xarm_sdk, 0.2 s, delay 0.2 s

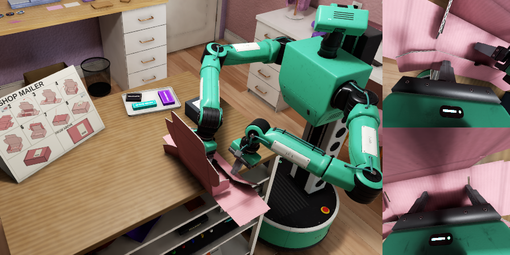R 690 84 876, 19 2 -98, 12 -99 0, 96. L 600 209 899, 27 -10 -96, 27 -95 17, 0. Base. Camera 1169 931 1864, -35 -68 -64, -90 44 3
right.set_servo_cartesian([690.2, 84.0, 876.3, 180.0, -10.8, 7.1])
right.set_gripper_position(744)
left.set_servo_cartesian([600.1, 208.6, 899.3, 169.9, -13.2, 18.1])
left.set_gripper_position(0)
base.move(0.0, 0.0, 0.0)

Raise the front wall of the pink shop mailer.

right.set_servo_cartesian([688.8, 84.4, 860.5, 179.9, -10.0, 7.8])
right.set_gripper_position(746)
left.set_servo_cartesian([605.2, 206.6, 885.7, 169.7, -12.6, 18.0])
base.move(0.2, -0.1, 0.0)
